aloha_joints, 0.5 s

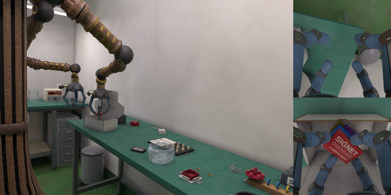R joints -1 58 -104 85 58 -76 27, 464 202 942, 0 0 -100, 39 92 0, 69, tips 0 -45 178, 36 0 178, 0 44 178, -29 0 176. L joints -59 -53 50 127 37 -87 -2, 328 429 968, 0 0 -100, -92 39 0, 75, tips 0 47 179, 46 0 179, 0 -47 179, -47 0 179. Torso joints 619. Base. Camera -51 -1320 1270, 51 85 -12, 86 -51 6
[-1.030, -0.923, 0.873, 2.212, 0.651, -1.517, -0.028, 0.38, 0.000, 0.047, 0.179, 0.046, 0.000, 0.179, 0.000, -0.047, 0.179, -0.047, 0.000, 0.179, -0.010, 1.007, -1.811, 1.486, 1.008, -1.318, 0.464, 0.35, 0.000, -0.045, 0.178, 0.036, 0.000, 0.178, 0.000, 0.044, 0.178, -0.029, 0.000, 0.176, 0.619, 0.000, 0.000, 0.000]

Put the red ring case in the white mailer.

[-1.030, -0.923, 0.873, 2.211, 0.651, -1.517, -0.028, 0.38, 0.000, 0.047, 0.179, 0.046, 0.000, 0.179, 0.000, -0.047, 0.179, -0.047, 0.000, 0.179, -0.036, 0.969, -1.811, 1.396, 0.990, -1.271, 0.422, 0.28, 0.000, -0.036, 0.176, 0.030, 0.001, 0.175, 0.002, 0.030, 0.173, -0.026, 0.001, 0.174, 0.619, 0.000, 0.000, 0.000]
